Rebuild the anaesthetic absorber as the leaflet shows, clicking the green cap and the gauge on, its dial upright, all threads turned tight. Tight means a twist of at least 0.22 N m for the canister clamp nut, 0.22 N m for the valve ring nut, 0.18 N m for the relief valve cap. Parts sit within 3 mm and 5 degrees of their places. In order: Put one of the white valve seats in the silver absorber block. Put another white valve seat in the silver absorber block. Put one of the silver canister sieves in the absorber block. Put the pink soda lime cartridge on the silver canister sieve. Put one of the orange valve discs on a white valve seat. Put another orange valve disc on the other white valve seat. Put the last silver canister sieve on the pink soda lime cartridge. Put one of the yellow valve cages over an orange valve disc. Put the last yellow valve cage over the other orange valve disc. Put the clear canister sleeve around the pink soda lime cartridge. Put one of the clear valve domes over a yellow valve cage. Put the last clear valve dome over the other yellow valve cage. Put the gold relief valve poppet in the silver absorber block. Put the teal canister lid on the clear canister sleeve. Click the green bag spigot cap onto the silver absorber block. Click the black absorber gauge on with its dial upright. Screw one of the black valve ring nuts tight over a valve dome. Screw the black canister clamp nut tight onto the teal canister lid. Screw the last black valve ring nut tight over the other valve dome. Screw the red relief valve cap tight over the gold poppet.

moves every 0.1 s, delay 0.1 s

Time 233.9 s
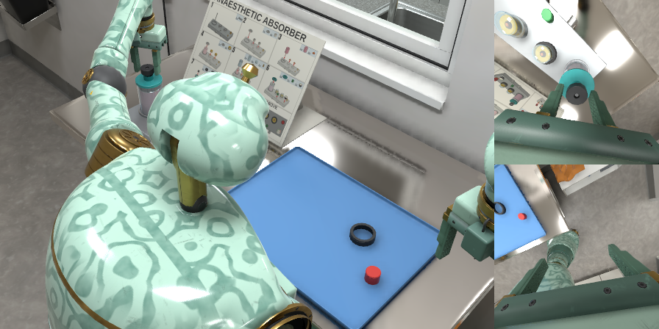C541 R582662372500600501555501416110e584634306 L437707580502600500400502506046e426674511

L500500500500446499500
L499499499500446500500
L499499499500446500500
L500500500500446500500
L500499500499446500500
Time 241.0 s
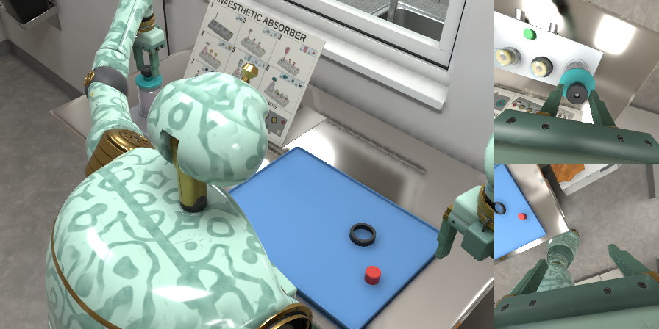C541 R582662372500600501555501416110e584634306 L438708580502600500411502546046e426675511

L499499499500446500500
L500499500500446500500
L500499500500445499500
L500500500500445499500
L500500499499446500500
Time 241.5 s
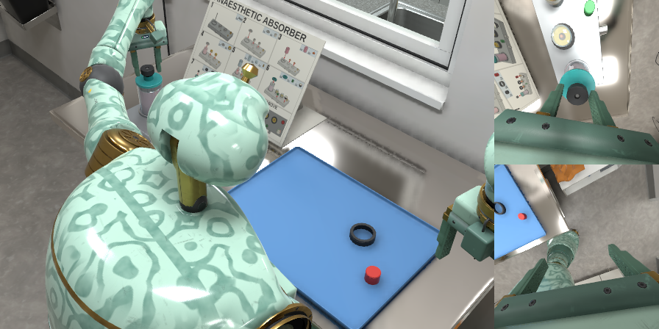C541 R582662372500600501555501416110e584634306 L437708580502600501416502446046e424673511

L500499499499446500500
L499499500500446500500
L499500500500446500500
L500500499500446500500
L500500499500445500500
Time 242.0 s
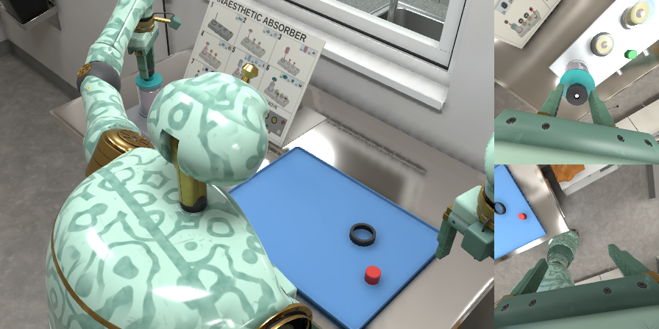C541 R582662372500600501555501416110e584634306 L437708580502600500503500400046e423671511

L500499500500446499500
L500499500500446499500
L499500499499446500500
L500500499499446500500
L500500500500445500500
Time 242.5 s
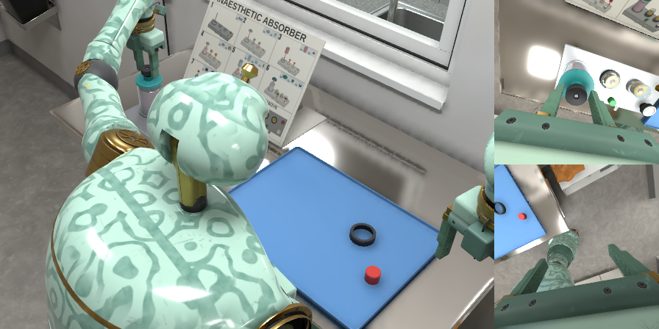C541 R582662372500600501555501416110e584634306 L437708580502600500588498452046e422670511

L499499500500445500500
L499499499500446499500
L500500499500446499500
L500500500500446500500
L500499500500446500500
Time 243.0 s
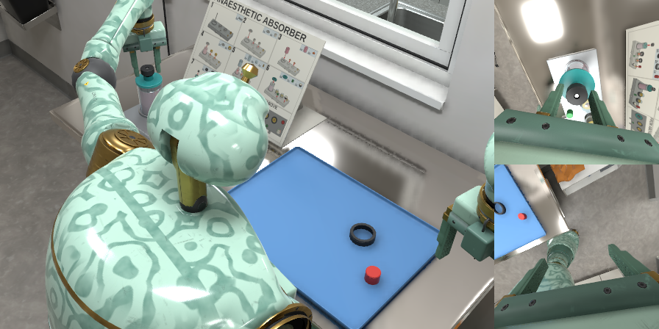C541 R582662372500600501555501416110e584634306 L437708580502600500586498552046e421669510

L500499500500446500500
L500499499500446500500
L500500499500445500500
L499500500500449499500
L500499500500469499500
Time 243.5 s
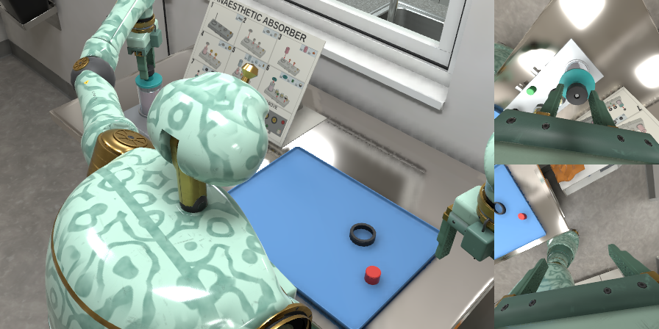C541 R582662372500600501555501416110e584634306 L437708580502600500499500600046e421668510

L500499500500490500500
hold
L500500499500500500477
hold
hold
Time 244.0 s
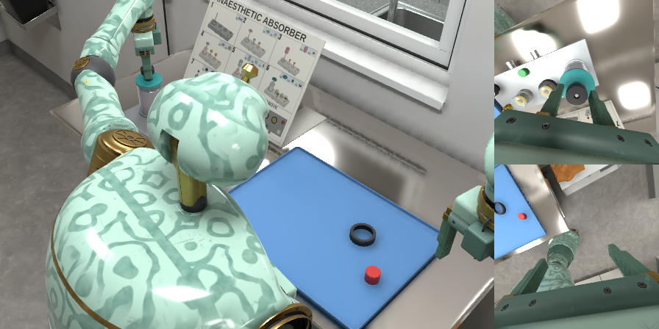C541 R582662372500600501555501416110e584634306 L438708580502600500481500598034e421668510

hold
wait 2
L500500499500523500500
L500500499500545500500
L500500500500552500500
L500499500500552500500
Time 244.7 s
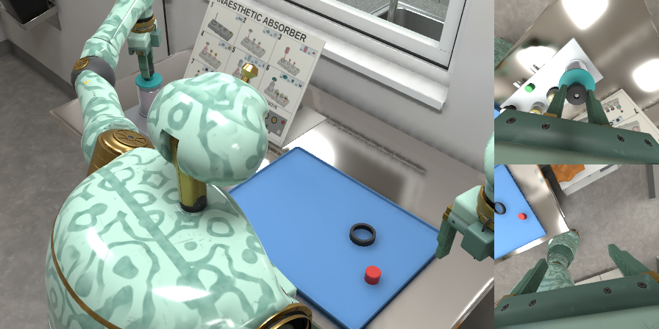C541 R582662372500600501555501416110e584634306 L437708580502600500533499594034e421669510

L499499500500552500500
L499499500501552500500
L500499500501552500500
L500499500501552500500
L500499500501552500500
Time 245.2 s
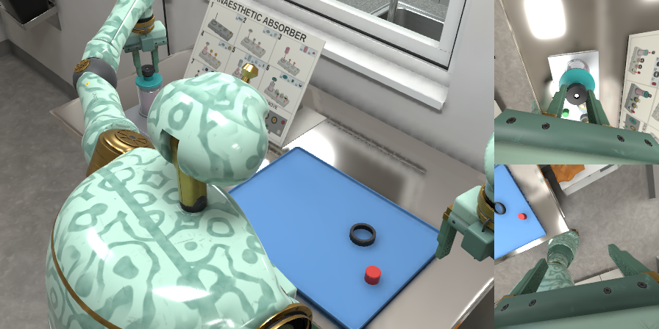C541 R582662372500600501555501416110e584634306 L437708580502600500597498524034e422670511

L500499500501550500500
L500499500501538500500
L500499500501526500500
L501499500501521500500
L501499500501520500500
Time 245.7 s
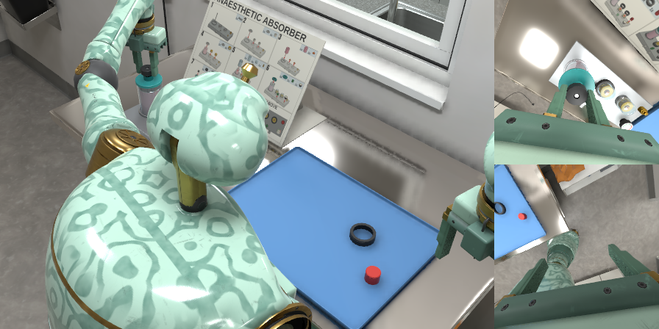C541 R582662372500600501555501416110e584634306 L437708580502600500591498458034e422670511

L501499500501519500500
L501499500501519500500
L501499500501520500500
L501499500501519500500
L501499500501514499500
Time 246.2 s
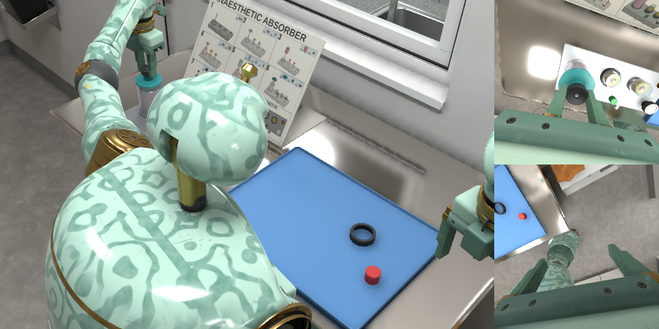C541 R582662372500600501555501416110e584634306 L437708580502600500569499428034e423671511

L500499499500495500500
hold
hold
hold
hold
L500499499500507500500
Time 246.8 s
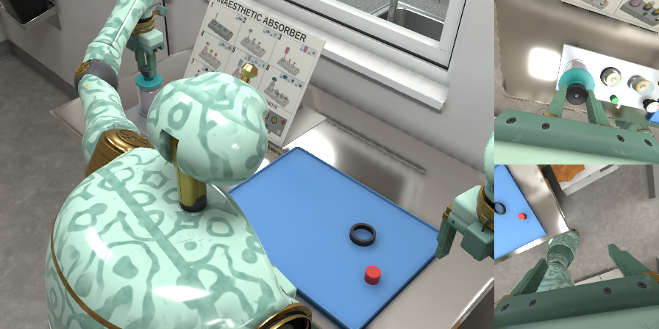C541 R582662372500600501555501416110e584634306 L437708580502600500572499431034e422671511

L500499499500514500500
L500499499500517500500
L501499499500517500500
L501499499500517500500
L501499499500516500500
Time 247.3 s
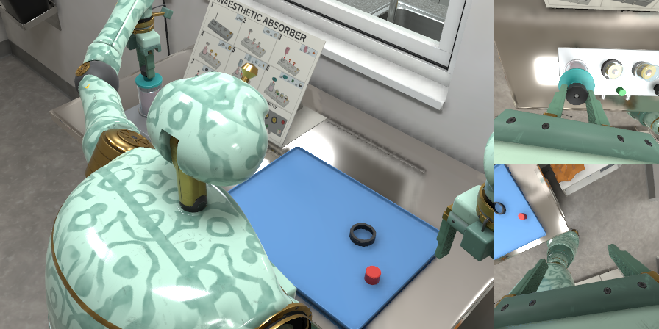C541 R582662372500600501555501416110e584634306 L437708580502600500550499413034e423671511

L500499499500511500500
hold
hold
L501499499500501500513
hold
